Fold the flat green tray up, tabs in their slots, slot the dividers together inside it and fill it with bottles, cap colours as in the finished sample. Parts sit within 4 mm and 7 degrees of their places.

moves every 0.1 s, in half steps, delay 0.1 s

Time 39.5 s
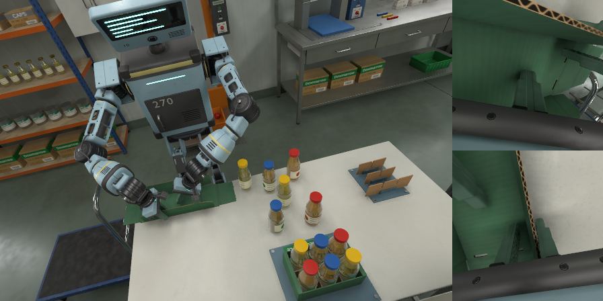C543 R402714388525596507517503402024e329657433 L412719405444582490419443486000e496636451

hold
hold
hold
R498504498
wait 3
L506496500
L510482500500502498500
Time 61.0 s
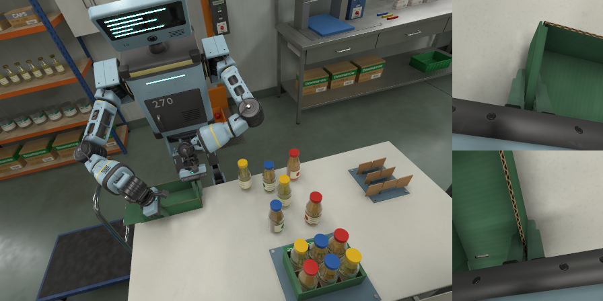C543 R402714389525597507519502402002e328657433 L437715409511585449402501480009e502646456

hold
R500498500 L500504500502500500500
R496480498 L500506500
R490458496 L500508500
R482432494
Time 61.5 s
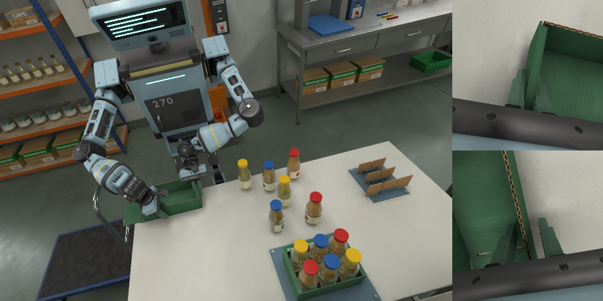C543 R402711389525597507519502402032e328656433 L437715409511585449402501480009e502646456

R478420492502502500497e476460488
R478436490504512504500
R484462490506520506496
R488484488506528508500
R488498486506532510496
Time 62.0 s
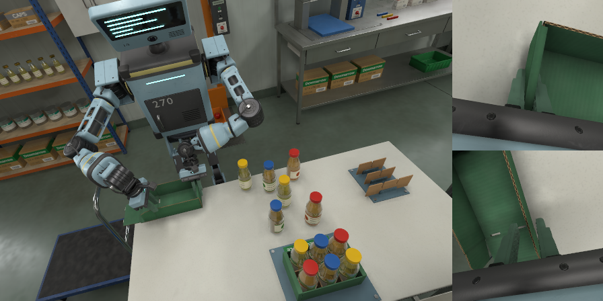C543 R397696387523597507509505401025e323648431 L437715409511585449402501480009e502646456

R488504486504534510500
R488504486504534510497
R490502486504534510500
R490502486504536510496
R490504486504536510500
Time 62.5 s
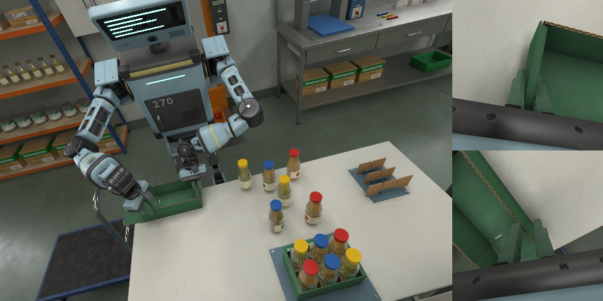C543 R394696383516599505476508403014e325648430 L437715409511585449402501480009e502646456

R490504486502534508497
R488504486502534508500
R488502488502534510497
R490502488502536510500
R490504486500536508500
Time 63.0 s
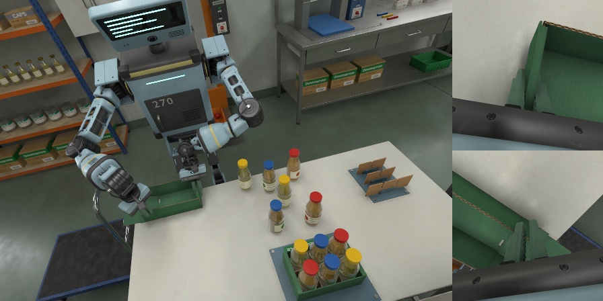C543 R391697380509600503445507417007e328647429 L437715409511585449402501480009e502646456

R488504486500534508500
R488504486500534508493
R490504488500534506500e506494496
R490508488500534504500
R492520490502534498500
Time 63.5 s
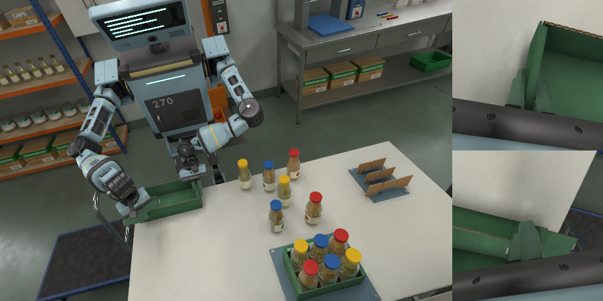C543 R388698376503600501420503439000e330647428 L437715409511585449402501480009e502646456

R494534494504532490500
R496540496504530486500
R494544498506530482500
R496544498508530480500
R496544498508528482500
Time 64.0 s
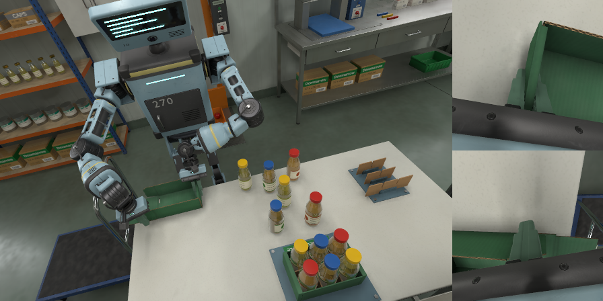C543 R386707375515599504407516466000e328652431 L437715409511585449402501480009e502646456

R498536498506522486500
R498526500506516490500
R500512500502510494500
hold
R500500498500500500500
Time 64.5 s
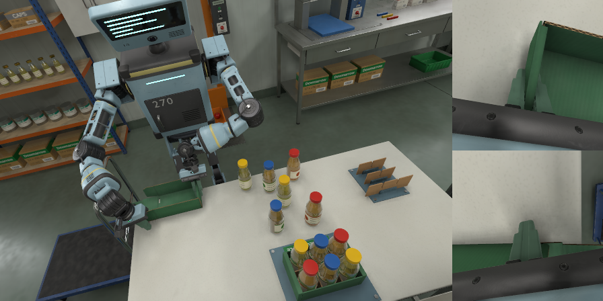C543 R386714375526596505405527482000e326657434 L437715409511585449402501480009e502646456

hold
hold
R494502512
R488504526
R479506540
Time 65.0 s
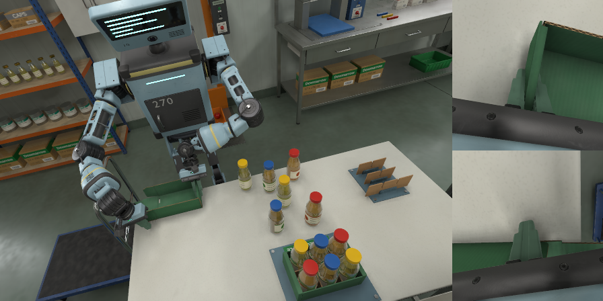C543 R385714376526596505405526482000e325657435 L437715409511585449402501480009e502646456

R479504552e444506525
R487504560 Le500496498
R503502560
R521500554500498500500
R537502549498498500500
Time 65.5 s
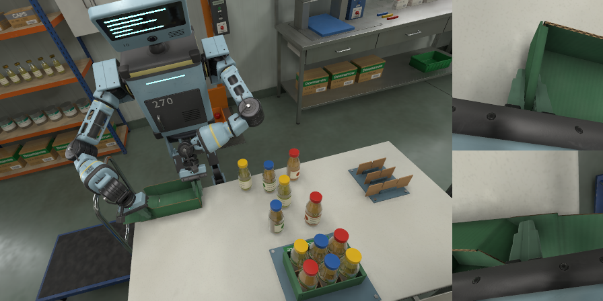C543 R383715391526596505405526482000e313659441 L437715409510585449402501482009e502645456

R551502535492500498500
R560500517486500496500
R558500499484500496500
R548500487486500496500
R534500485
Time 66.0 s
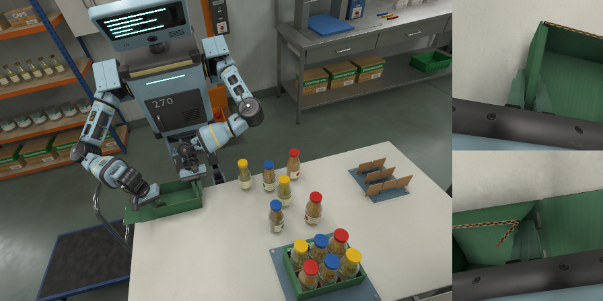C543 R396715396528596495406526479000e316663442 L437715409511585449402501480009e502645456

R520500486496500500500
R510500492
R500500498500500500500
R476500508508500500500
R450500515514500502500
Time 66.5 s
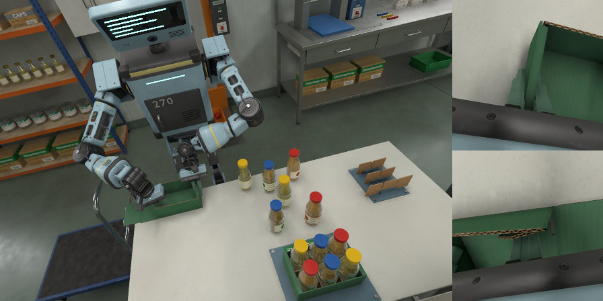C543 R399715394528596493406526478000e319664440 L437715409511585449402501480009e502645456

R424502513516500504500
R412502509516500506500
R408500525512500508500
R409500549504500510500e423476535
R417500565500500510500
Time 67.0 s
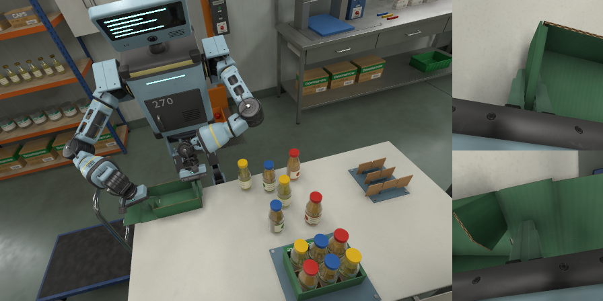C543 R378715400523597504404523482000e307661445 L437715409511585449402501480009e502645456

R431500575
R457500583
R483500584500500496500
R513500552502500494500
R536500511502500492500
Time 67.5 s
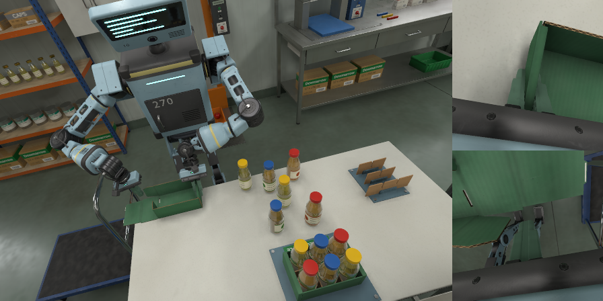C543 R365715421521598503404521481000e288655458 L437715409511585449402501480009e502645456

R548502479502500492500
R549502461502500494500
R539500449
R533500443
R539500449
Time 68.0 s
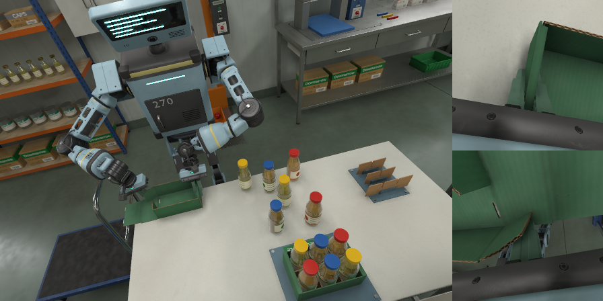C543 R376715413526596505405526482000e296660453 L437715409512585449402501480009e502645456

R551500461502500500500
R560500481506500502500e559508465
R562500501512500502500e559506467
R556500519516500502500
R544502529516500502500
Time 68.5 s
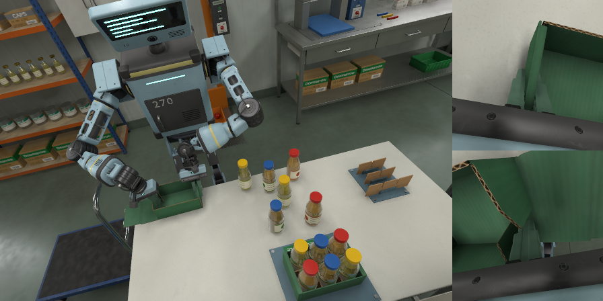C543 R391715407524596512405526483000e311662444 L437715408512585449402501480009e502645456

R528500526510500502500
R516500520
R508500512502500500500
R500502502
R484502484494500498500
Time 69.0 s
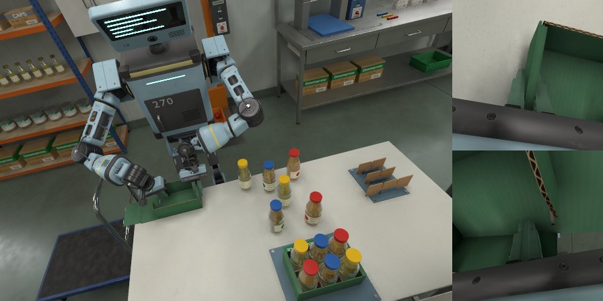C543 R396715413523596518405526485000e317664442 L437715409511585449402501480009e502645456

R464502469488500498500
R442500469482500496500
R428498479478502496500
R424498497474504498500
R430494515470506498500
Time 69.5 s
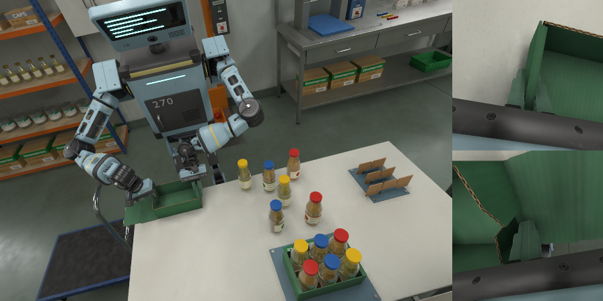C543 R383715407526597503405526482000e306662446 L437715409511585449402501480009e502645456

R434492525468506498500
R436492527468506500500
R436492529468506500500
R436490529468508500500
R434490527468508500500
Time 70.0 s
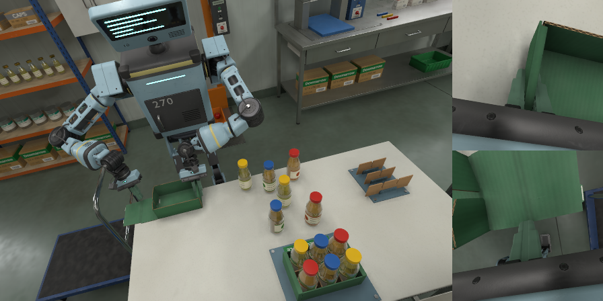C543 R365713414526593473404521481000e285654463 L437715409511585449402501480009e502645456

R438490527468506500500
R452490521474504500500
R468494516484504498500
R482498506492502500500
hold
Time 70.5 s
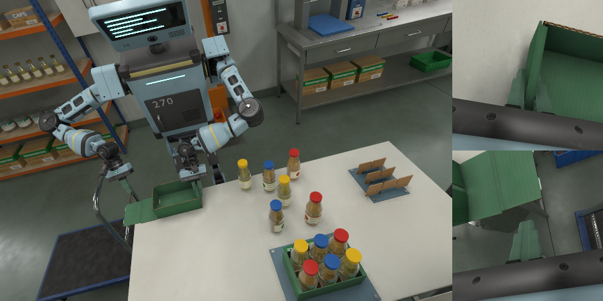C543 R352711420525584451403518481000e272641477 L437715409511585449402501480009e502645456

R500500500500500500500
hold
R500502498
R502514492496500500500
R504530486490502498500
R504546478488504498500
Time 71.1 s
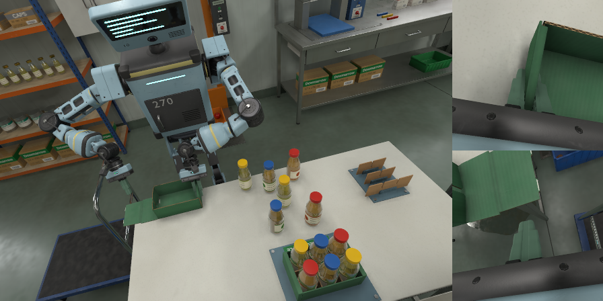C543 R352712419525582449404518481000e272641478 L437715409511585449402501480009e502645456

R504552470486502498500
R507534466490502498500e512528492
R507508466496502496500
R506484468498500496500
R508470476500500492500
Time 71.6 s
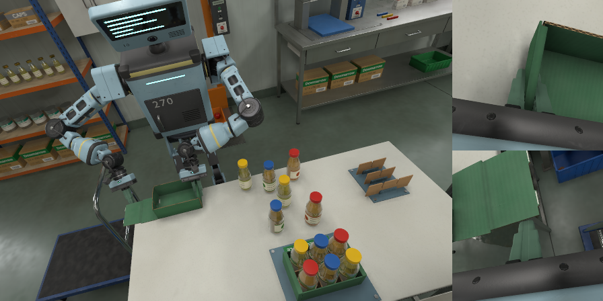C543 R354720410526577442404519481000e275650476 L437715409511585449402501480009e502645456

R514458478502500488500
R522450478504500484500
R534440485504498482500
R544434493506498480512
R550434497506498482500
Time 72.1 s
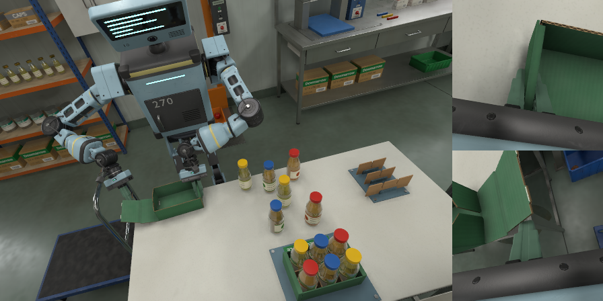C543 R359707406536575444407531482000e275646474 L438715408513585450403502477010e502645456

R552436495504498486530 L494506502500508502500
R556444495504500488500
R560452495504500490530
R564468495
R568486493502500498532
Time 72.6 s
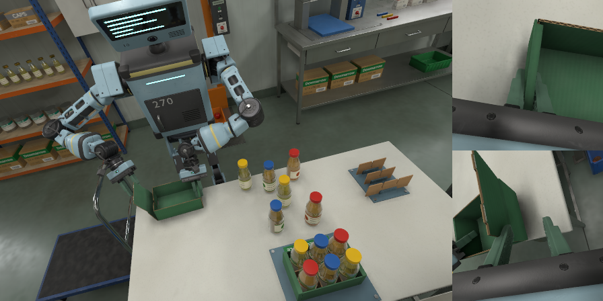C543 R373693405544573448411542483051e278647468 L437715408511585449402500478011e502645456

R566504495500500500500e549544459
R558518497500500502509
R552524497500500504500
R548528497498500508492
R542528495498500512500
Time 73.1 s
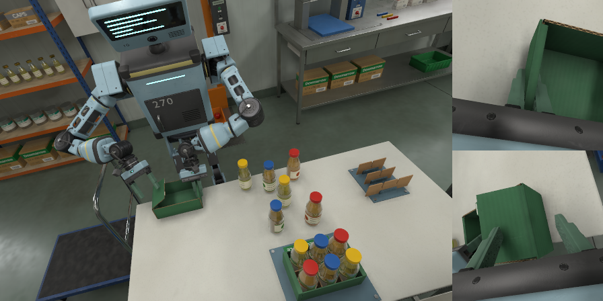C543 R389695404543574448410540482077e291659458 L437715408511585449402501480009e502645456

R534526495498500516493
R522522494496500524500
R506520496493500534489
R496518492491500538500
R496520490493498534482
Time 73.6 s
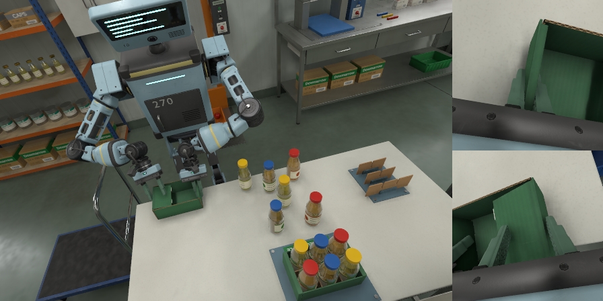C543 R394701403525579444403518481052e304666451 L438715408512585449402502480009e502645456

R490526484498500528500
R488536482502500518500
R480546482506504516500
R476548486510508514491e510500494
R482534492510504508500
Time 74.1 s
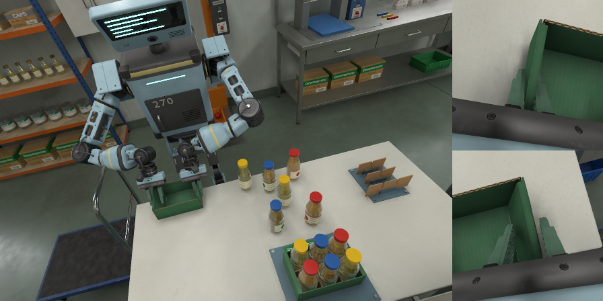C543 R391709399507583444402497483029e312668447 L437715409512585449402501480009e502645456

R488520496508500502487
R490516498504498498500
R492516498504498496490
R492516498504498498491
R494516498502500500492
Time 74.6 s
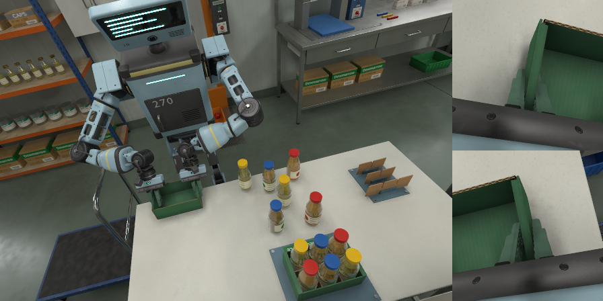C543 R390711398511585448402501481014e310667448 L437715409511585449402501480009e502645456

R496514500502500502494
R500512500502500502495
R500512500502502500495
R500512500502502500495
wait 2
R500516500502502500507
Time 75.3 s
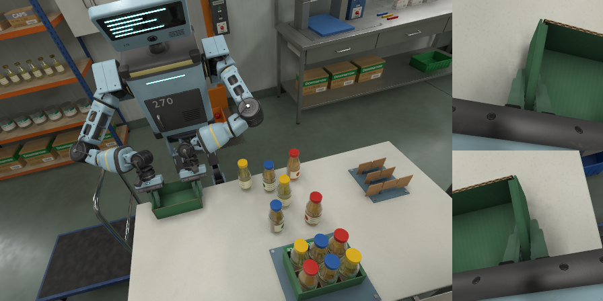C543 R390712398511585448402500480009e310666448 L437715409512585449402501480009e502645456

R500522500
R500532500
R498534500500500500507
R498532500
R498530500500502500534
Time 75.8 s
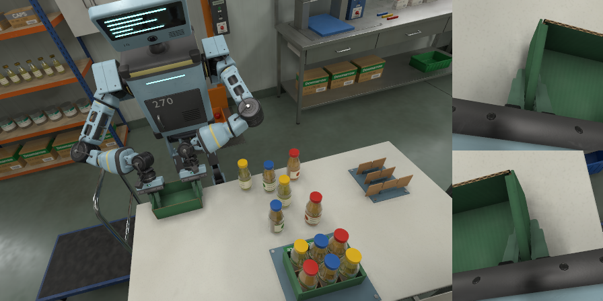C543 R390714398511585449402500480010e310667448 L437715409511585449402501480009e502645456

hold
hold
hold
hold
R496524496492502502500
